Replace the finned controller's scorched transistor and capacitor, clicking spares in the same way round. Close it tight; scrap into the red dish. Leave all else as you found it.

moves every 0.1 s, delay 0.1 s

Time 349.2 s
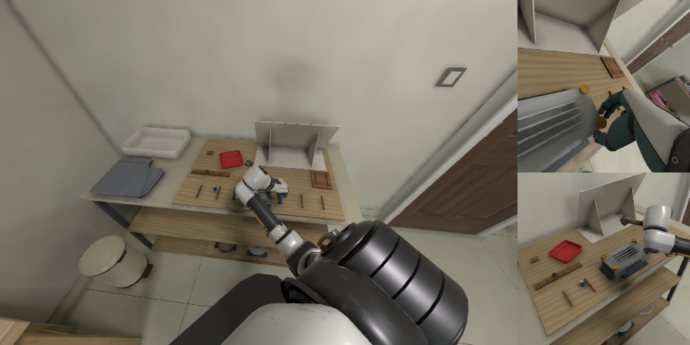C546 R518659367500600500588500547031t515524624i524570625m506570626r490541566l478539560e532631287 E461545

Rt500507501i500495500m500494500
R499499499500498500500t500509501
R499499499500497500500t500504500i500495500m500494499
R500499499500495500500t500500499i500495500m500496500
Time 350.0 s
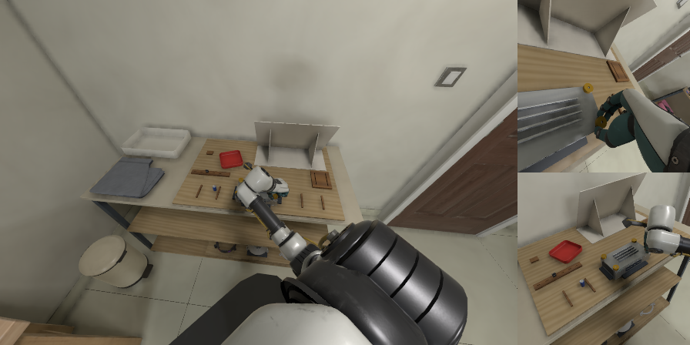C546 R517659367500600499580500560017t515531624i524563625m506562625r490541564l479539558e535631285 E461545

R501498499500447500500t502527489i498488495m499489495r500500497l501501497
R501498499501445501500t503528488i498487495m499488494
R500498500501445501500t503530487i498486495m499487494r500500497l500500498
R500498500500444500500i498485495l500500498
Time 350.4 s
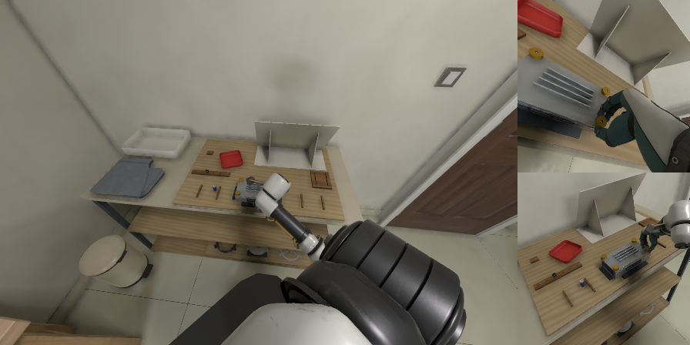C546 R518659368500600500521500598015t517533624i524564625m505561624r490540561l479540555e556628280 E461545

R499497500500445500500t500529488m500488495r500501497l500500498
R499497499500445501500
R498497499500451501500t498526489i497486495m501489495r500501498l500501499
R498498500500458501500t497523490i497487495m501489495r500501498l500501499
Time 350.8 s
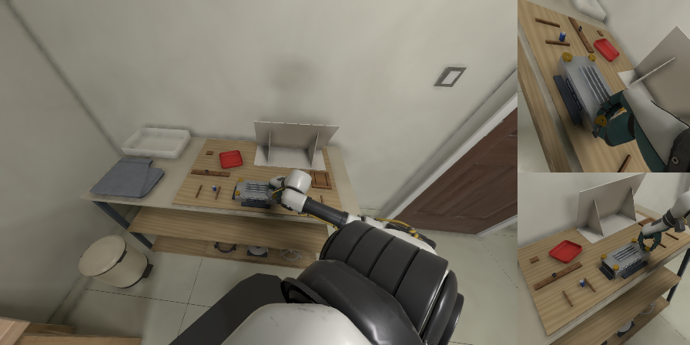C546 R518659367501600500442500582014t518534624i524564625m505562625r490541558l479540552e589599292 E461545

R498498500500462501500t496520492i497487496m501490496l500501499
R498498500499464501500t496516494i498491497m500492496l500501499
R499498500499466500500r500501499
R499498500500467500500t499517494
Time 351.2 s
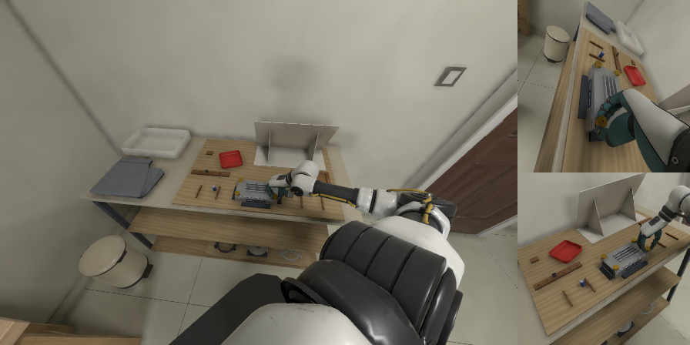C546 R518659367500600500413501549015t515533624i524563625m505562625r490542557l478541551e592588300 E461545

R499498500500465500500t500521492i498489497m501490496
R499498500500462500500t501528488i498486495m500487494
R499498500500460500500t501529488i498485495m500486494
R498498499499456500500t501528488
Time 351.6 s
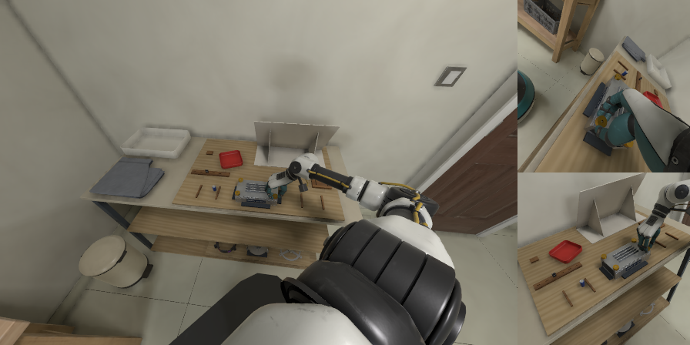C546 R518659368501600500400501501014t515533624i524563625m505562625r490543556l478541551e587591305 E461545

R498498499499452500500t500527489i497486495
R498498499499448500500t500525489i497487495m500487494
R498498499500448500500t500523491i497489496m501488495
R498497498499462499500t500521491m501489495
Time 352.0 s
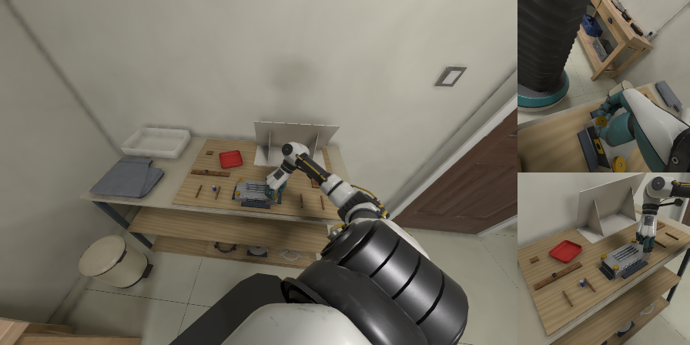C546 R518659368499600500420500440014t515533624i525563625m505562625r490543556l478541551e569604311 E461545

R498497498499481499500t500521492i497490496
Rt499521492i497490497m500490496
hold
Rt500523491i498489496m500489495
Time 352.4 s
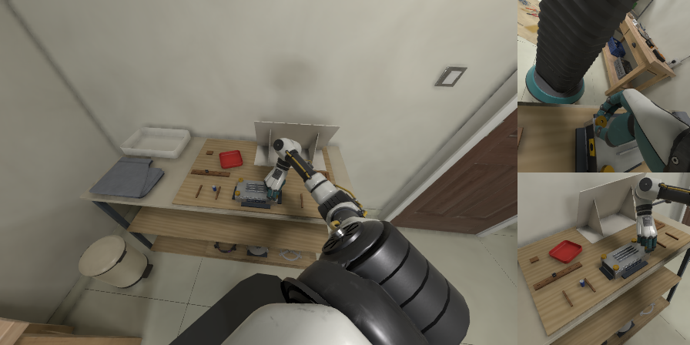C546 R518659368499600500438499422015t515533624i524563625m506562625r490543556l478541551e556608315 E461545

R499498498500501499500t500514496i499493498m500493498
R499498498500503499500t500502500i500499500m500499500
R499498498500512499500t500498500i500502500m500502500
R500498498500530500500t500497500i500504500m500504500
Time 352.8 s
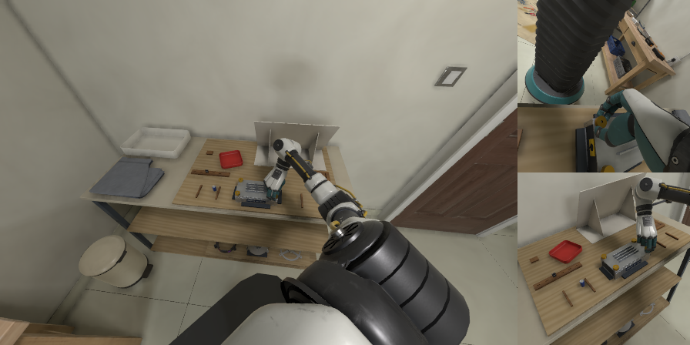C546 R517659368500600500435500424018t516531625i525564625m506563625r490543556l478541551e556608315 E461545

R501498498500545500500t500494500i500507500m500507500r500499501l500499501
R501498498500551500500t500494499i499505500r500497503l501498503
R500498498500551500500t500496500i499502500m500503500r500498506l501498505
R500498498501546501500
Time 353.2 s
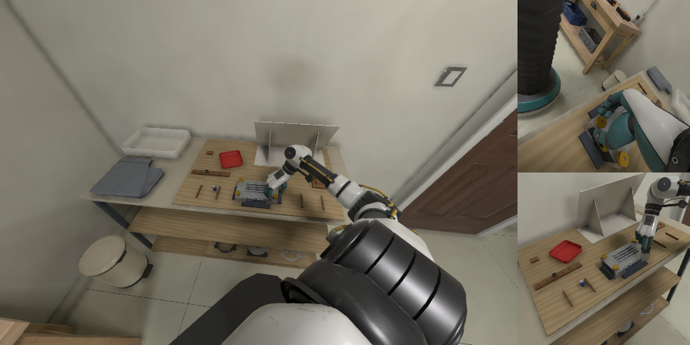C546 R518659368501600499404501473030t515524624i524570625m506569625r490540558l478540553e574601309 E461545

R499499499501541501500r500500503
R499499499501538500500r500500502l500500502
R498499499500536500500r500500502
R498499499500534500500r500500502l500500502
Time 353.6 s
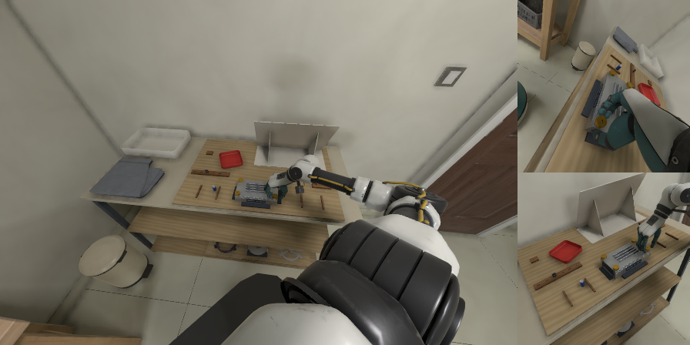C546 R518659367501600499406501534031t515523624i523570625m506570625r490540563l479539557e591586303 E461545

R498499499501533501500r500500502l500500502
R498499498501535501500r500500502
R498499498500539500500
R499499499500543500500
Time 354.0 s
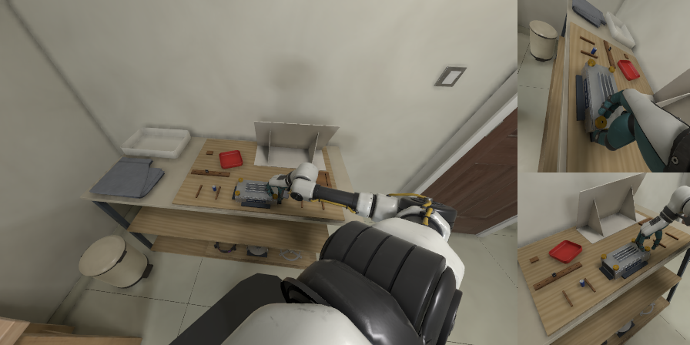C546 R517659367500600500428500569031t515523624i523570625m506570625r490540565l478539559e592590298 E461545

R499499500500548499500
R498499500500553499500
R498499500500557499500
R498499500500557499500
